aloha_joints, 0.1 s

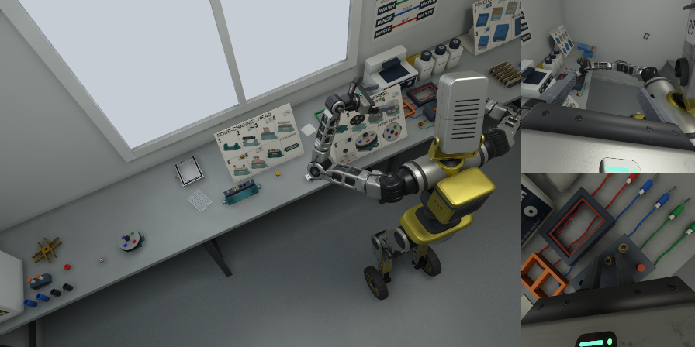R joints 40 59 -46 86 -139 68 56, 536 -454 88, 44 -28 -86, -54 -84 0, 26. L joints 72 38 -15 108 -56 82 -11, 346 98 559, -5 -97 -25, -100 5 3, 110. Torso joints 455. Base. Camera -469 761 1629, 55 -8 -83, -36 -92 -15
[1.249, 0.658, -0.264, 1.890, -0.980, 1.429, -0.194, 1.00, 0.692, 1.025, -0.797, 1.503, -2.424, 1.190, 0.985, 0.23, 0.455, 0.000, 0.000, 0.000]

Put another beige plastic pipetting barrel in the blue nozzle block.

[1.249, 0.658, -0.264, 1.890, -0.980, 1.429, -0.194, 1.00, 0.693, 1.025, -0.796, 1.504, -2.423, 1.191, 0.985, 0.00, 0.455, 0.000, 0.000, 0.000]
